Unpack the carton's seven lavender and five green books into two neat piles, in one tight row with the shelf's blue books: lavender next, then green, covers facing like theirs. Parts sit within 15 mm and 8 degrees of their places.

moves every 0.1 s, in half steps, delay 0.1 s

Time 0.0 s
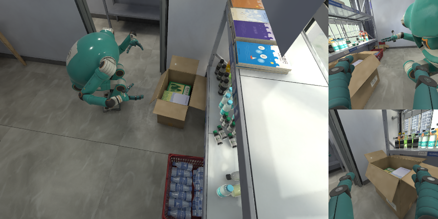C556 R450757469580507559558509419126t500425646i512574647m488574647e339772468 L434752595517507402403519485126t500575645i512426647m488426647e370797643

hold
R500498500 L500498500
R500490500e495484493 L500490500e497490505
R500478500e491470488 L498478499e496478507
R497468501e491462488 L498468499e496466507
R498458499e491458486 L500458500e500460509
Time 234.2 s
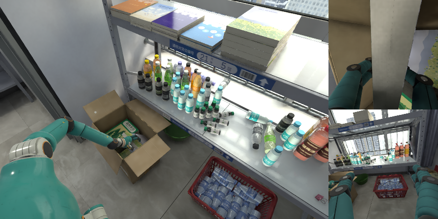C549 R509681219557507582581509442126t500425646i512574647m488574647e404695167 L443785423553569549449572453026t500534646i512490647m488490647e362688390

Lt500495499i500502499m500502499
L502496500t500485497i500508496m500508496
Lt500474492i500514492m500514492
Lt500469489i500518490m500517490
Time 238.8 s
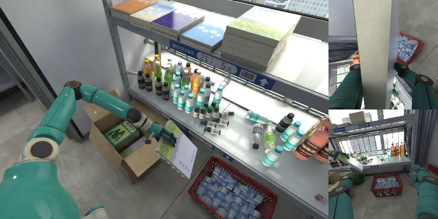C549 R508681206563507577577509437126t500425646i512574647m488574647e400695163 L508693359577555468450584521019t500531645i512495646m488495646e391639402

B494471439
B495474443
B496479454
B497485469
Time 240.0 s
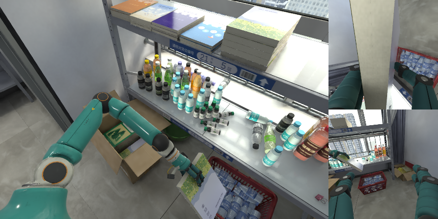C549 R498681167578507562562509422126t500425646i512574647m488574647e382695147 L531693316569555452455584531019t500531645i512495646m488495646e429639382

L499412520493474486500
L499394524493470482500
L499398522491470482500
L499398522491470482500
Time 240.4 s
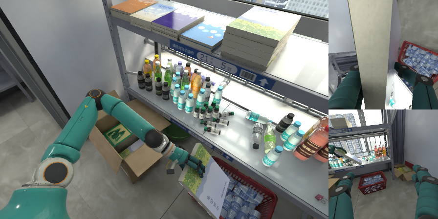C549 R498681167578507562562509422126t500425646i512574647m488574647e382695147 L531676321580547463458588520019t500531645i512495646m488495646e423636383

L499394522493470482500
L499396522495470482500
L501396522497470482500
L501398522497470482500
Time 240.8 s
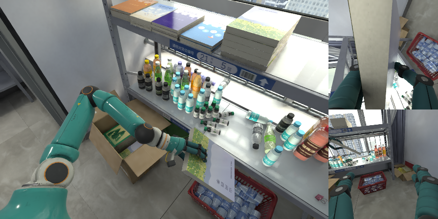C549 R498681167578507562562509422126t500425646i512574647m488574647e382695147 L531654326591536480465593508019t500531645i512495646m488495646e419632384

L499396520497472480500
L499396520499472480500e520486493
L499398520499470482500
L499398520501470482500
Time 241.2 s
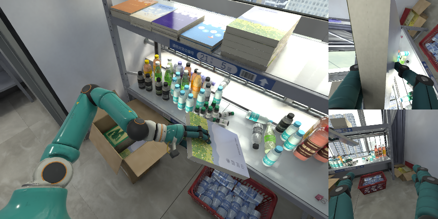C549 R498681167578507562562509422126t500425646i512574647m488574647e382695147 L532632331597525501475597500019t500531645i512495646m488495646e421629383

L499400520503472482500
L499398520503472482500
L501398520503470480500e557486479
L501398520505470480500
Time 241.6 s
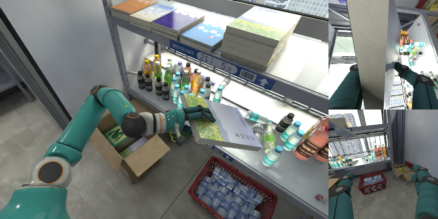C549 R498681167578507562561509422126t500425646i512574647m488574647e382695147 L532607337596512526488599496019t500531645i512495646m488495646e435627379

L499398520505470482500t500471491m500521487
L499400518507470484500
L501400518509472484500e550468465
L501398520509472484500e542460464
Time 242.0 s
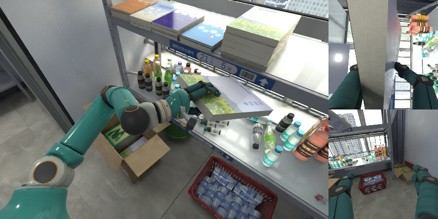C549 R498681167578507562561509422126t500425646i512574647m488574647e382695147 L532589342590503544498600498019t500531645i512495646m488495646e445623374

L499398520509470484500e538460464
L499398518511470483500e536458460
L501400518511472483500e530458460
L501408518511474485500
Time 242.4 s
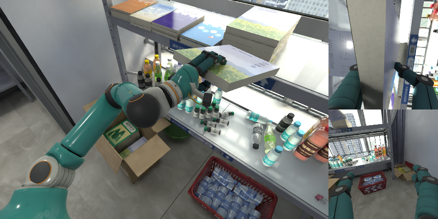C549 R498681167578507562561509422126t500425646i512574647m488574647e382695147 L532567347577491563507600505019t500531645i512495646m488495646e454614365

L499422516511478487500
L499446510510486492500
L498466504506492494500
L500482502504496496500
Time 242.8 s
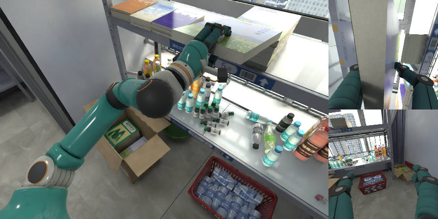C549 R498681167578507562561509422126t500425646i512574647m488574647e382695147 L532552350567484573512599512019t500532645i512495646m488495646e458607358

L500492500504498496500
hold
hold
hold
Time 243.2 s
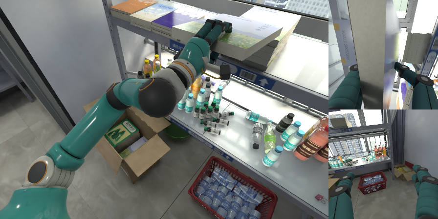C549 R498681167578507562561509422126t500425646i512574647m488574647e382695147 L533551351565483574512598512019t500532645i512495646m488495646e459606357

hold
L498494500
L496494500i500522486
hold
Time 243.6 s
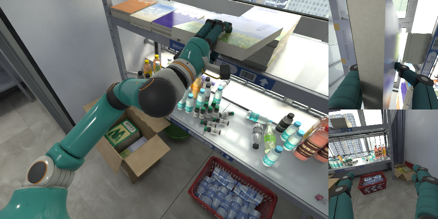C549 R498681167578507562562509422126t500425646i512574647m488574647e382695147 L532551351565483574512598512019t500532645i512495646m488495646e459606357

hold
hold
L525502529504500498500
L551508560506500496500
L562514575506500496500e493522518
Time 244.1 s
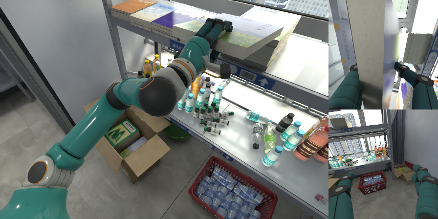C549 R498681166578507562562509422126t500425646i512574647m488574647e382695147 L534551353565482573513598513019t500532645i512495646m488495646e459607357

L560512571506500496500e497518512
L557508567508500494500e500518508
L559510567
L557512567506502496500
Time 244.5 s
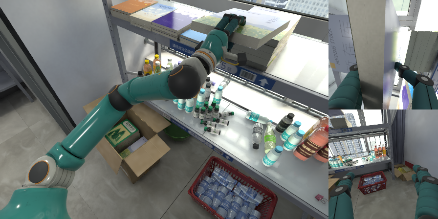C549 R498681167578507562561509422126t500425646i512574647m488574647e382695147 L548555369565479573515598515019t500532645i512495646m488496646e459611359

L553512561
L549514556
L545518550
L538520542502500500500
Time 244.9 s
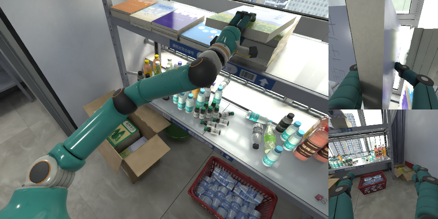C549 R498681167578507562561509422126t500425646i512574647m488574647e382695147 L560559383565478573516597516019t500532645i512495646m488495646e462614358

L530520535500500500500
L521520523500500500500
L513522515498500502500
Re498500500 L508526508496500502500e496504506
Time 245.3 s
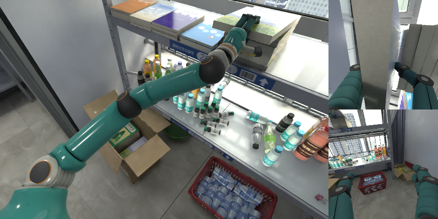C549 R498681167578507562561509422126t500425646i512574647m488574647e382695147 L568565391565479573514598515019t500532645i512496645m488496645e466615355

L504524504496500502500
L500512502i500519489
hold
hold
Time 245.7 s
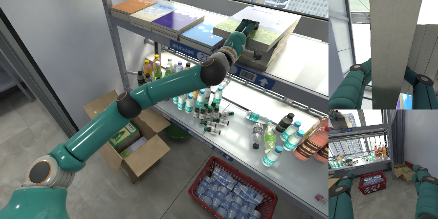C549 R498681166578507562561509422126t500425646i512574647m488574647e382695147 L569568392565482574512598513018t500532646i512497644m488497644e465616355

L500498502500500498500
hold
hold
hold
L500498500
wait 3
Lt500471491i500518490m500518490
L498504500500500500500t500486497i500509496m500509496
L498508500500500502500t500501500i500500501m500500501
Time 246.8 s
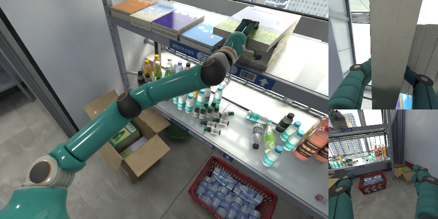C549 R498681167578507562562509422126t500425646i512574647m488574647e382695147 L569568392565482574513598513019t500532646i512497644m488497644e465616356

L500510502500500504500t500502500i500499500m500499500
L500510502t500503500i500498499m500498499
Lt500504500i500498499m500497499
Lt500508500i500487500m500486500
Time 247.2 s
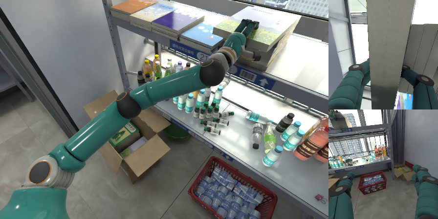C549 R498681166578507562562509422126t500425646i512574647m488574647e382695147 L568569392566483573511598513024t500534646i512493646m488493646e465616356

Lt500515500i500467500m500468500
Lt500511500i500468500m500470500
Lt500505499i500480500m500481500
Lt500498499i500494500m500494500
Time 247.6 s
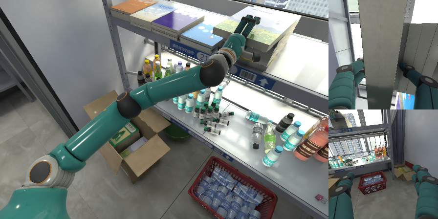C549 R498681167578507562562509422126t500425646i512574647m488574647e382695147 L568570392566483574511599513062t500547646i512467646m488468646e465616356

Lt500495500
L498502498t500493500
L492506490498500500500t500494500i500501500
L483508481
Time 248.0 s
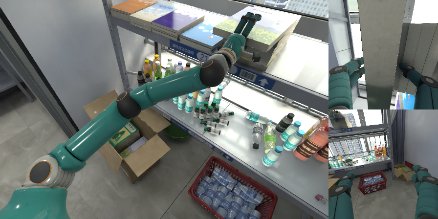C549 R498681167578507562562509422126t500425646i512574647m488574647e382695147 L568570392565483574511599513063t500542645i512461646m488462646e464617357

L472508467494500504500
L460506454491500510500
L451500444487500513500
L447492441483500513500
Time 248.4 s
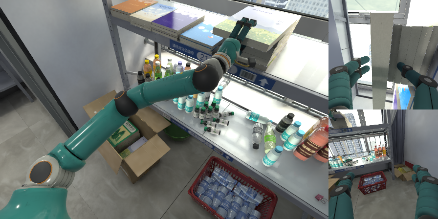C549 R498681167578507562562509422126t500425646i512574647m488574647e382695147 L562572385566489574508599509061t500540645i512462646m488462646e462617360

L449486444483500513500e490470497
L455484448487500513500
L468488464475498489500
L487494485456498456500
